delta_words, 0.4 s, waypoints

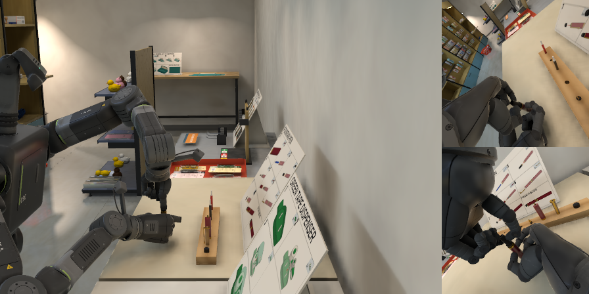R -162 532 1452, 8 29 95, 100 3 -9, 2, tips 18 34 106, 19 58 106, 7 45 63, -10 43 56, -22 41 51. L -166 495 1440, -2 100 1, 18 1 -98, 3, tips 17 -33 106, 18 -58 108, 7 -44 74, -10 -40 66, -21 -40 59. Base. Camera 582, 0 22 98, 100 1 0

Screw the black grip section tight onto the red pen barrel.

R down 3 tipaway 0 close 2t502521488i503481487m500500500r499499500l501500500 L right 1 away 2 tipnear 1 cw 33 close 3t501492496i501508496m500500494r500500496l501500497 B500500500
